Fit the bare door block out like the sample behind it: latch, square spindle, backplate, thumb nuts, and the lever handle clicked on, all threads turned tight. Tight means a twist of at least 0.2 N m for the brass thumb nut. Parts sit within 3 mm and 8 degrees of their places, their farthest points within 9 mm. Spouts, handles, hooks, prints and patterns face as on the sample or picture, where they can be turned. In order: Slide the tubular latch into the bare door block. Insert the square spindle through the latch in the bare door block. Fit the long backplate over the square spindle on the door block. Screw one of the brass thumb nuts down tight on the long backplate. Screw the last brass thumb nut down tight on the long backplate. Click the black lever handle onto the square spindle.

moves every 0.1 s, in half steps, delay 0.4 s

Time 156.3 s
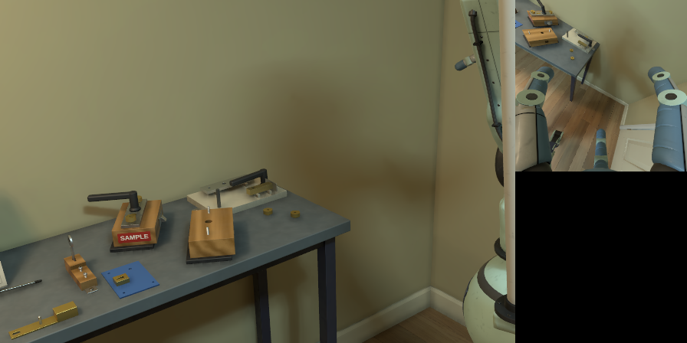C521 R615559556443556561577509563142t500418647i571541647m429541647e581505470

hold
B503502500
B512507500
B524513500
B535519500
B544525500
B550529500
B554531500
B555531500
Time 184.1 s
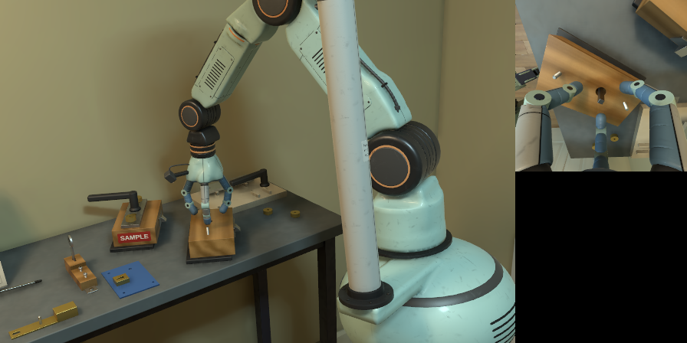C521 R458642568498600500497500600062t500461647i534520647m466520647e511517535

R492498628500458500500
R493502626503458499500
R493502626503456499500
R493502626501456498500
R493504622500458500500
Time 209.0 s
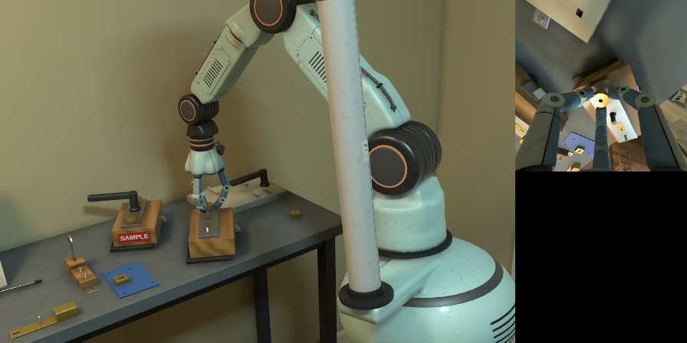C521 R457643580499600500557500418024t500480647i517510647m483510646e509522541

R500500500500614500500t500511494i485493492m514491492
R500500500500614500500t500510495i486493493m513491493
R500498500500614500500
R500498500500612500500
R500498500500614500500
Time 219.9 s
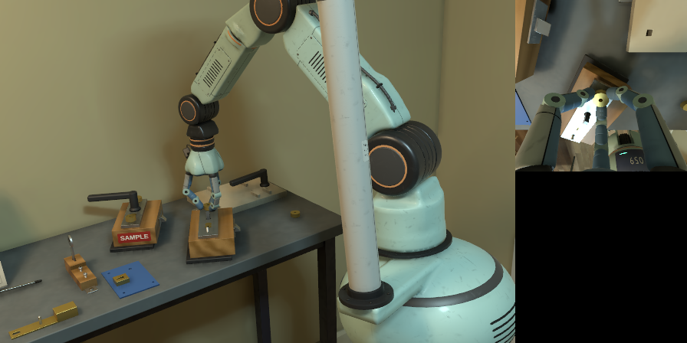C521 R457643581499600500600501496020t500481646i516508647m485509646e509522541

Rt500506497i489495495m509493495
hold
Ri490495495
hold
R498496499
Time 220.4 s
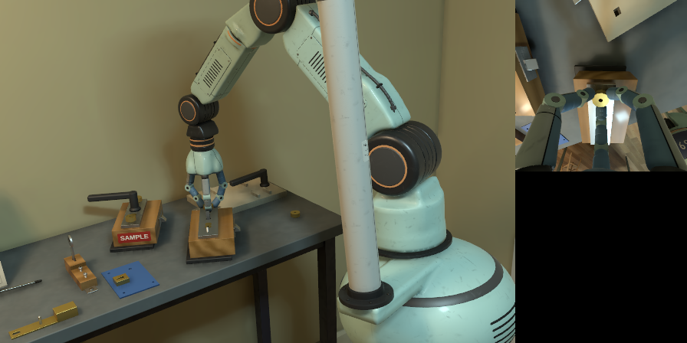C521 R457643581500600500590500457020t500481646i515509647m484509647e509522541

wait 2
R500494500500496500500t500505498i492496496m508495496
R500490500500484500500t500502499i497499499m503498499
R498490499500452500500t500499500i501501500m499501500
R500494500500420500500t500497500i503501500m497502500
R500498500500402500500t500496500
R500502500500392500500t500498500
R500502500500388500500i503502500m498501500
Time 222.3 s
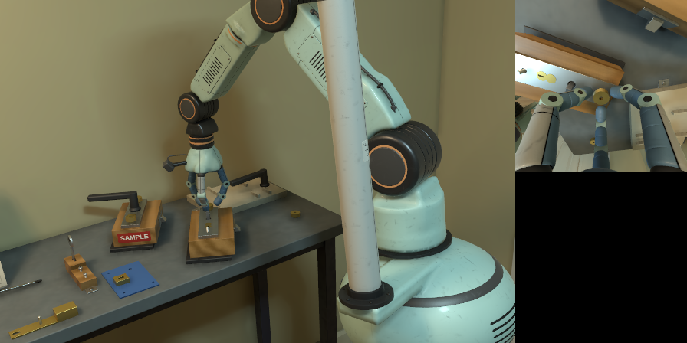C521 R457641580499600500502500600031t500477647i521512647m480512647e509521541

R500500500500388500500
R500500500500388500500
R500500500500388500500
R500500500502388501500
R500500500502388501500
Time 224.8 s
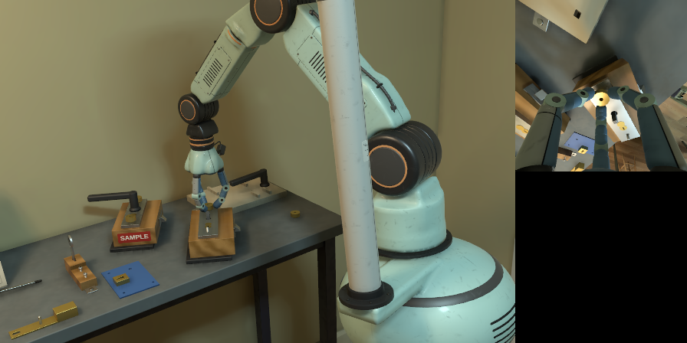C521 R457642580499600500552500415023t500480647i518510647m484510647e509522541

R500500500500614500500
R500498500498614499500t500510496
R500498500497614501500
R500500500499614502500
R500498500500614500500
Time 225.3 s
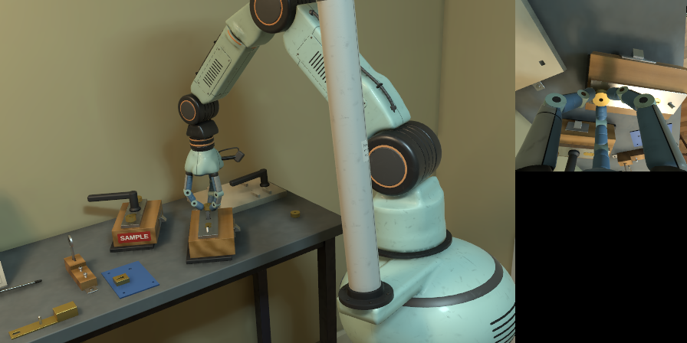C521 R457642581499600500460500408020t500482646i516509646m484509646e509522541

R500498500500614500500
R500500500500614500500
R500498500500612500500
R500498500498614499500
R500500500499616502500
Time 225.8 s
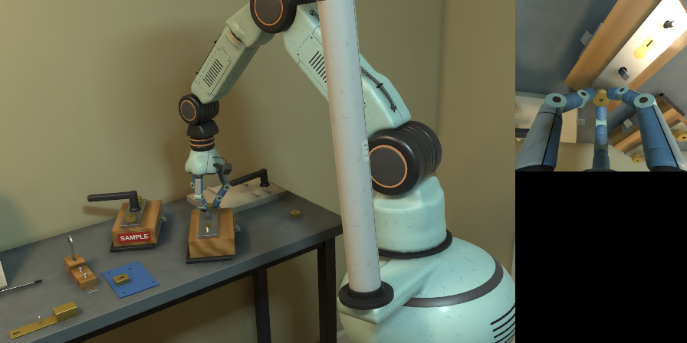C521 R457642581499600500401499490020t500482646i516509646m484509646e509522541

R500500500499614502500
R501498498500612500500
R500500500500612500500
R500500500500614500500
R500498500500616500500
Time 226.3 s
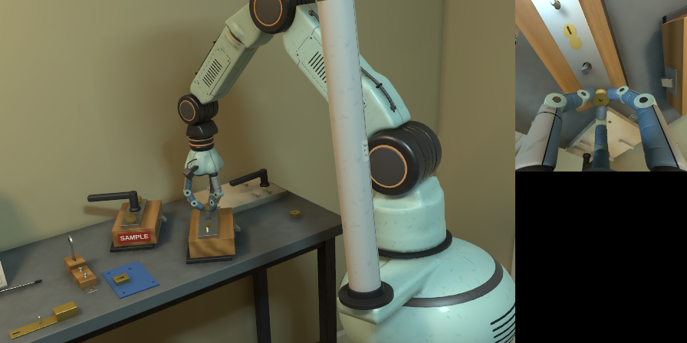C521 R457643581499600500443500582020t500482646i516509646m484509646e509522541

R500500500500614500500
R500500500500614500500
R500498500500614500500
R500498500500612500500
R500500500500614500500
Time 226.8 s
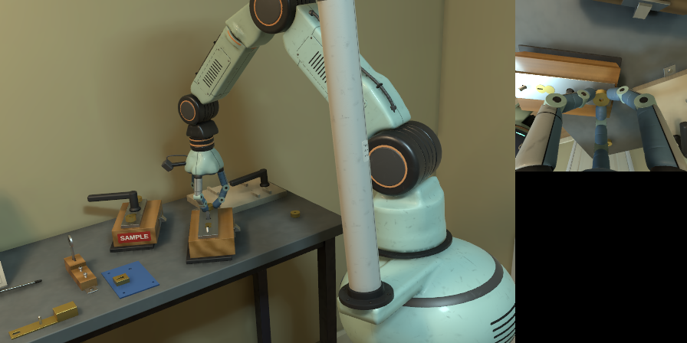C521 R457643580500600500543500590020t500482646i516509646m484509646e509522541

R500500500500612500500
R500498500500606500500
R500498500500568500500
hold
hold
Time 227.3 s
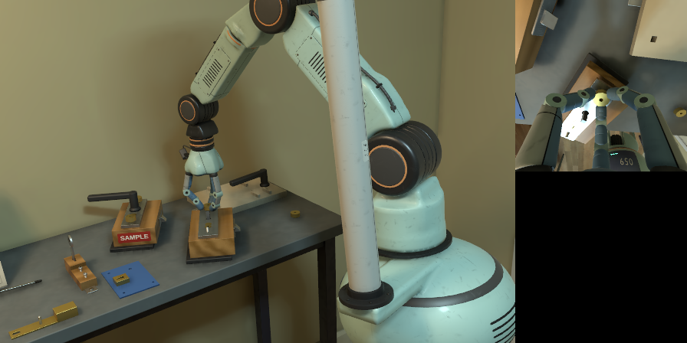C521 R457643581500600500600500506020t500482646i516509646m484509646e509522541

R500500500500500500500
Rt500508497i490494496m510493495
R500496500500494500500t500503499i497498499m504498499
R500492500500484500500t500499500i501501500m499501500
R500494500500452500500t500497500i503501500m497502500
R500496500502420501500t500496499i503501499
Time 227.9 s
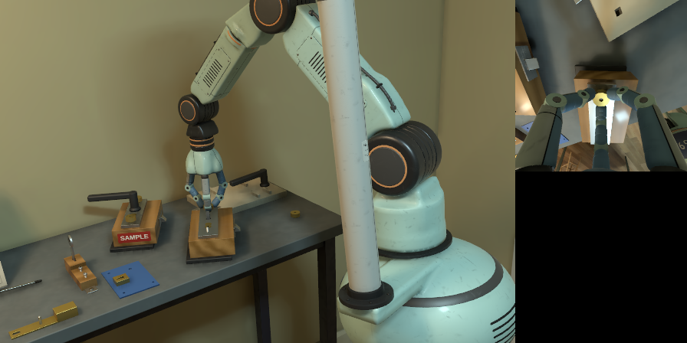C521 R457643581499600500590500457020t500482646i516509646m484509646e509522541

R500500500502400501500t500497500
R501500498500394500500i501501500m498501500
R501500498500388500500
R500500500500388500500i501501501
R500500500500388500500
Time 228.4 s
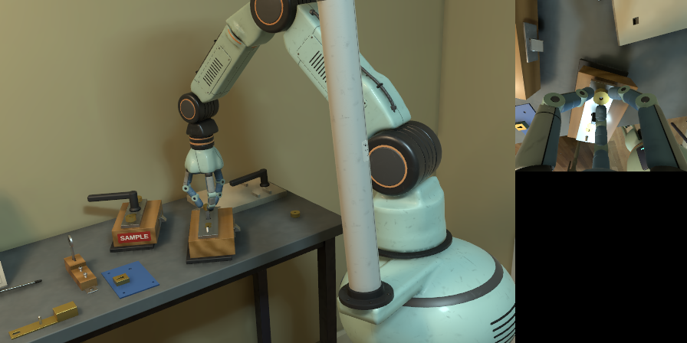C521 R457642581499600500600501490026t500479646i518510646m482511647e509521541

R500500500500390500500t500499500
R500500500500388500500
R500502500500386500500
R500502500502388501500
R499500502502388501500
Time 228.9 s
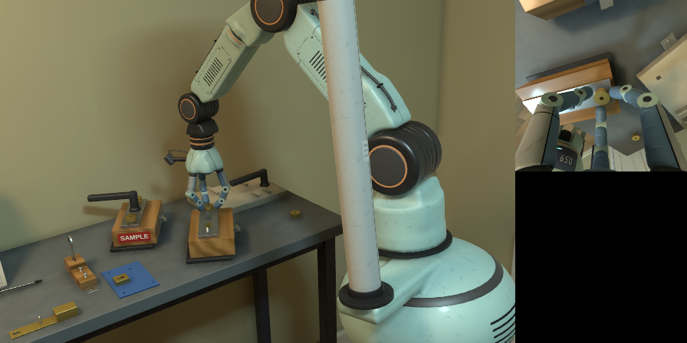C521 R457642580499600500560501580030t500477647i520512647m480512647e509521541

R500498500500390500500
R502500501501388498500
R500500500500388500500
R500500500500388500500
R500500500500388500500
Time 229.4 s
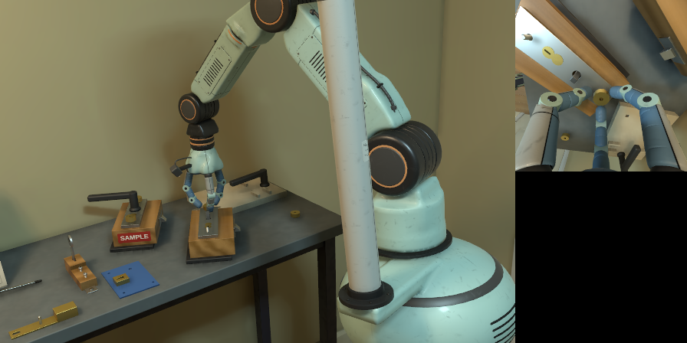C521 R457642580499600500461499592031t500476647i520512647m480512647e509521541

R500500500500388500500
R500502500502388501500
R500502500502388501500
R500500500501388498500
R500500500501390498500
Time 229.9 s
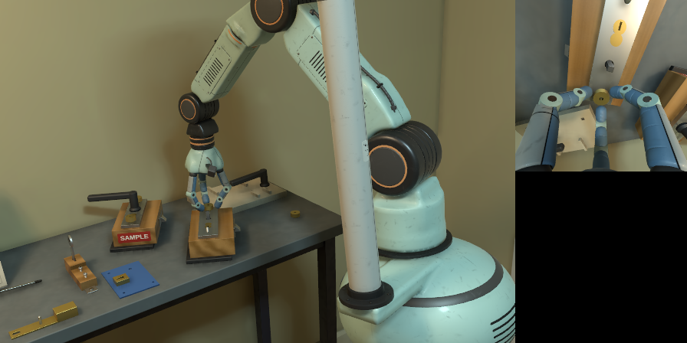C521 R457642580499600500401499512031t500476647i520512647m480512647e509521541

R500500500500388500500
R500500500500388500500
R500500500502390501500
R500500500502388501500
R500502500500388500500
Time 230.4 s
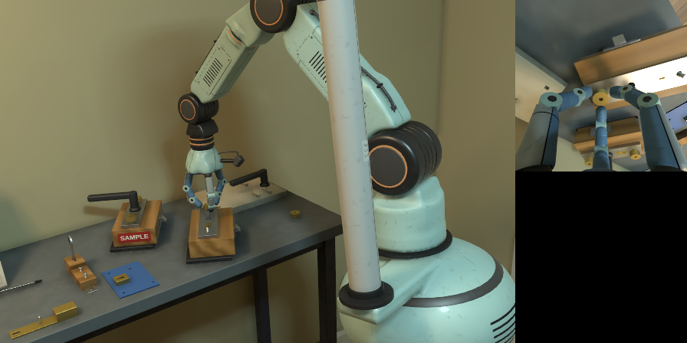C521 R457642580499600500439500421031t500476647i520512647m480512647e509522541

R500506500500396500500
R500506500500436500500
R500502500500478500500
hold
hold
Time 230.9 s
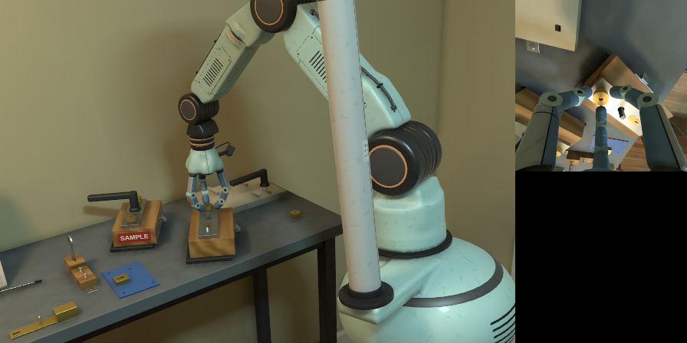C521 R457642580499600500538500408031t500476647i520512647m480512647e509522541

hold
hold
hold
R500502500
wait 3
R500500500500504500500t500505500i495497500m504497500
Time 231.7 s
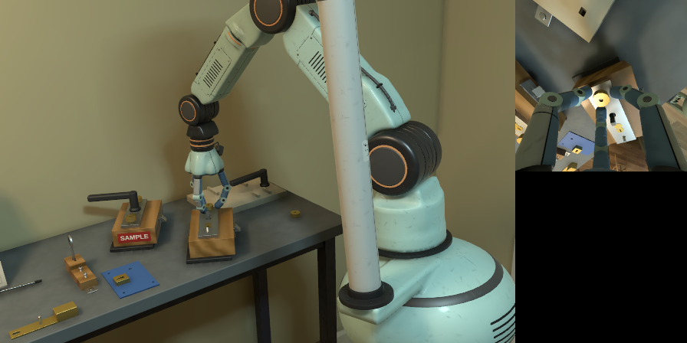C521 R457643580499600500563500422031t500476647i520512647m480512647e509522541

R500500500500512500500
R500500500500538500500t500505500i495497500m505498500
R500500500500568500500t500502499i496498498m503498498
R500500500500588500500t500510495i487493492m512493493
R501500498500598500500t500517491i477488485m521487486
R500500500500604500500t500523487i471484479m528483480
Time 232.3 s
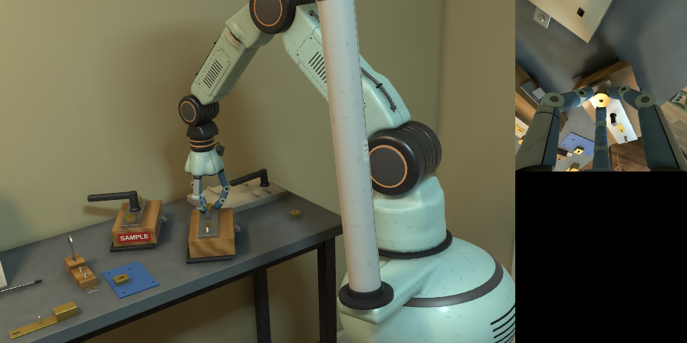C521 R457643580499600500560500420024t500480647i517510647m482510647e508522541

R500498500498604499500i472485480
R500498500498604499500
R500498500500602500500
R500498500500606500500
R500498500500604500500
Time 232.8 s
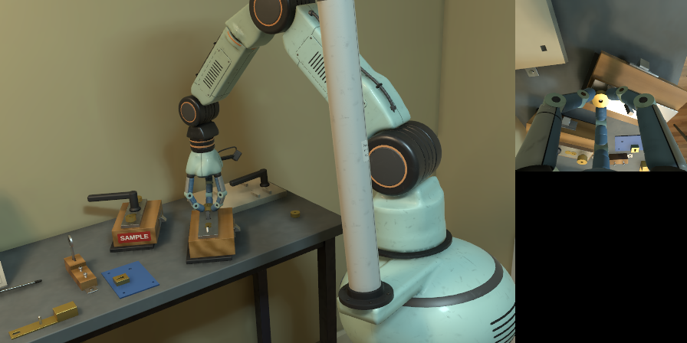C521 R457643580499600500484500401019t500482646i515508646m485509645e508522541

R500498500500604500500
R500498500500604500500
R502498501499604502500
R502498501499602502500
R500498500500604500500t500519490i474487484m524485484
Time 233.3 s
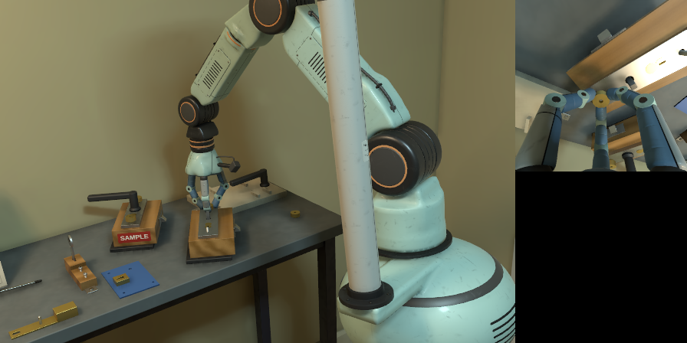C521 R457643580500600500409500458019t500482645i515508646m485509645e508522541

R500498500500604500500t500520489i473486482m525483482
R500498500500594500500
R500498500500584500500t500518490i475488484m522485485
R501498498500570500500t500515493i479491488m518487489
R501496498499560502500
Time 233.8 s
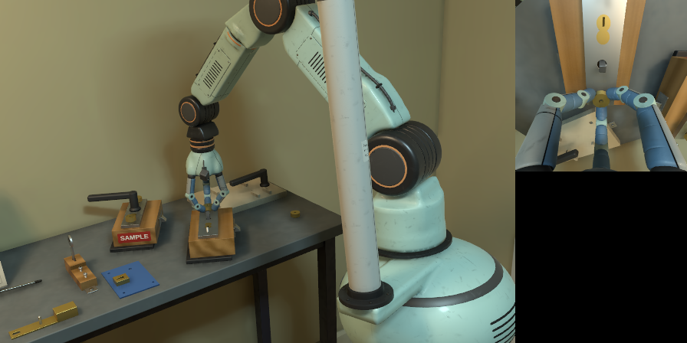C521 R457643581499600500414499550019t500482645i515508646m485509645e508522541

R500498500499554502500t500517491i476489485m521485486
R502498501500550500500t500520490i473488483m523482483
R502498501500538500500t500522487i470488480m525479480
R503498499500526500500i469491480m524478480
R503498499500520500500t500521488i469493481m523477480
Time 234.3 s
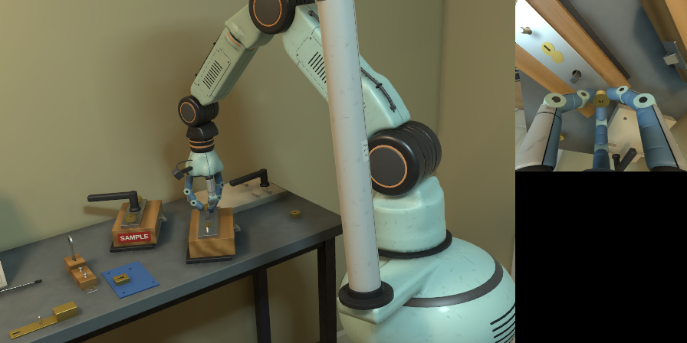C521 R457643580499600500470500595020t500482646i516508646m485510646e508522541

R500498500500518500500i468494480m523476480
R502498501500518500500
R502498501500518500500i467495481
R502498501500518500500
R502498501500518500500i466496480m524477480
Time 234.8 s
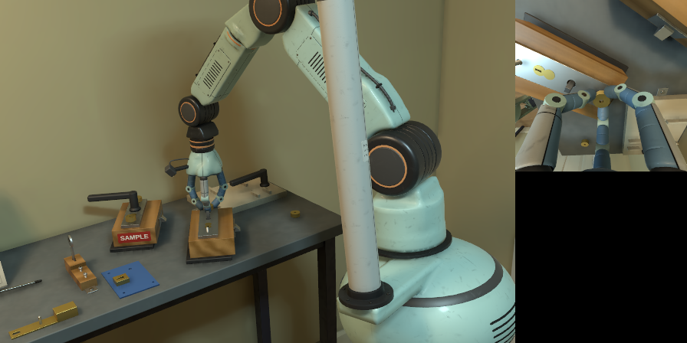C521 R457643580499600500502500600019t500483645i517504645m486511646e508522541

R502498501500518500500
R502498501500518500500
R502498501500520500500
R503498499500520500500i470489480m524478480
R503498499500518500500
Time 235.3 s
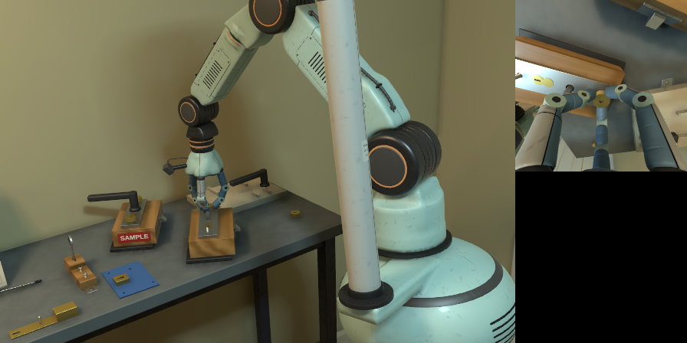C521 R457643580499600500518500598018t500483645i516507646m486510646e508522541

R502498501498518499500
R502498501498518499500
R500500500502494501500
hold
hold
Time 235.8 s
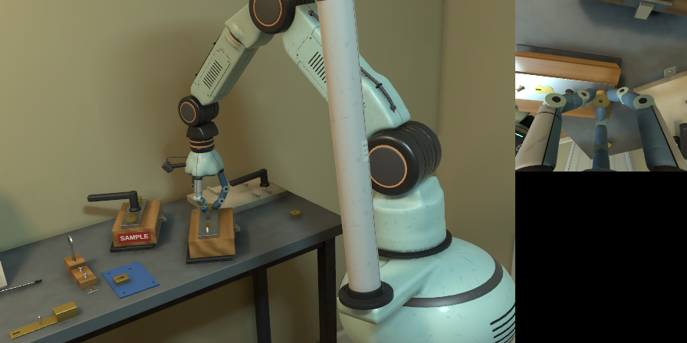C521 R457643581499600500534500594019t500483645i514510646m485509646e508522541

hold
Ri471488480m525480480
R501500498500504500500
R501500498500510500500
R500500500500516500500
R500498500498518499500i471487480
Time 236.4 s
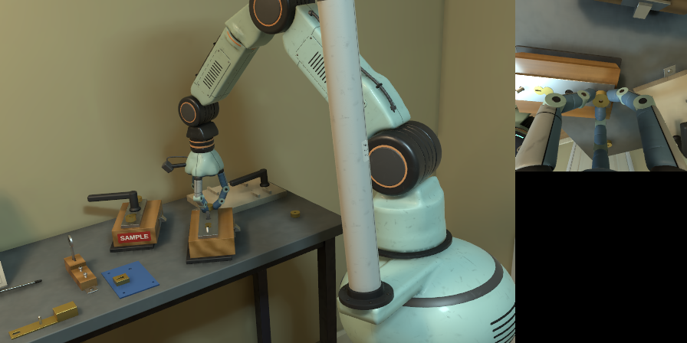C521 R457643581499600501534500594019t500483645i514510646m484508646e508522541

R500498500500514500500
R500500500500508500500
hold
hold
R500496500t500512495i482493491m515488491
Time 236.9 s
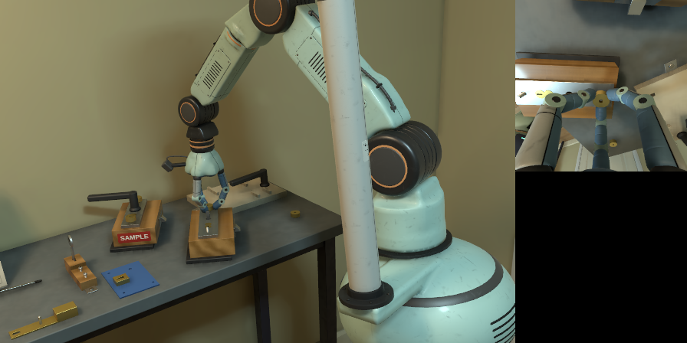C521 R457643581499600500542500591019t500483645i515509646m485509646e508522541

R500492500t500501499i498499499m502499499
R500480500t500498500i501501500m498501500
R503468499t500496500i503502500m496501500
R508458502500490500500t500491500i508506500m492504500
R518460504500472500500t500486500i513508500m487507500
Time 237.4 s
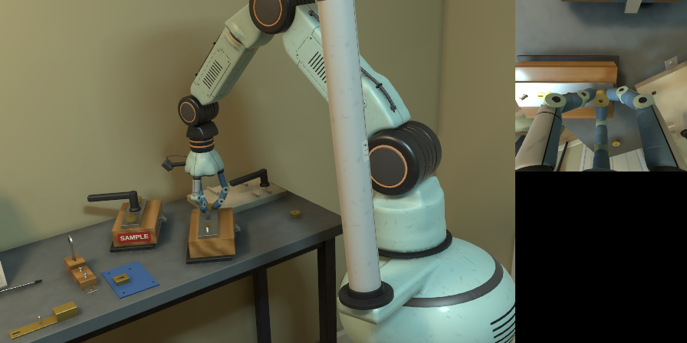C521 R457643581499600500544500590019t500482646i515508646m485510646e508522541

R539468511500452500500t500489500m489506500
R562482517500434500500t500493501i507504500
R581492524498422499500
R593496527499414497500
R598498527501412498500
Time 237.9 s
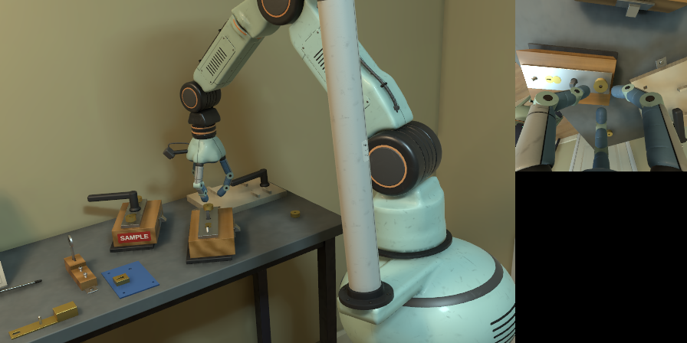C521 R460634581499600501531500595042t500470646i525515646m476515646e512518539

R599500528501410498500m499500501
R598500527501410498500
R596502526499410497500
R590510525498410499500
R580522523500412500500
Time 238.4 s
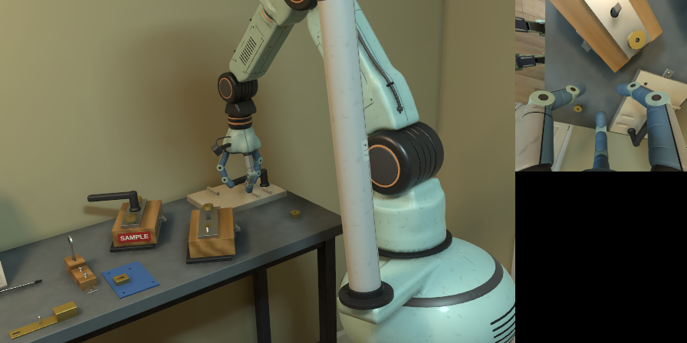C521 R483632588499600500458499591052t500466647i529517646m471517646e524512538

R562534517501412498500
R547544513501416498500
R529548509501430498500
R515546505501446498500
R506536501500462500500
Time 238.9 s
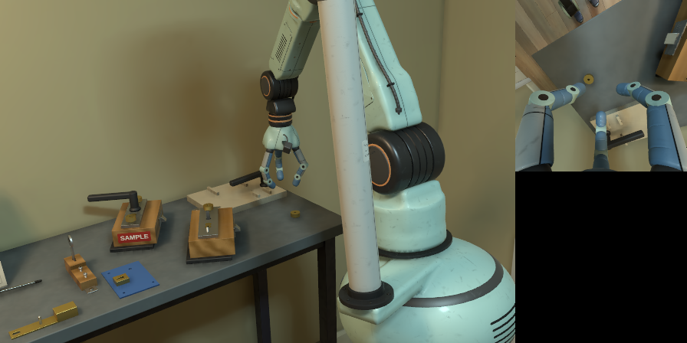C521 R507636595499600499405499530053t500466647i529517646m470517647e533509541

R502524501500476500500
R500512500
hold
R498500499500500500500
hold
